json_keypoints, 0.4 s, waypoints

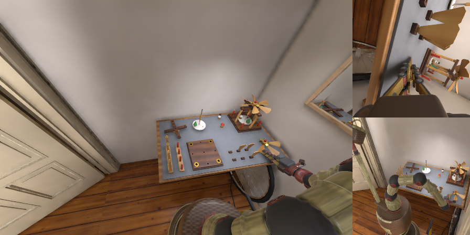R 472 -444 41, 85 18 -49, 38 43 82, 2. Base. Camera 55 187 826, 69 2 -72, 2 -100 0
{"arm": {"points": [370.1, -465.7, 100.3, 467.9, -448.3, 32.1, 476.2, -439.1, 49.8]}, "base": [0.0, 0.0, 0.000]}

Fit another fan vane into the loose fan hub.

{"arm": {"points": [373.5, -468.3, 101.1, 471.5, -450.8, 33.4, 479.3, -442.1, 50.0]}, "base": [0.1, 0.0, 0.000]}
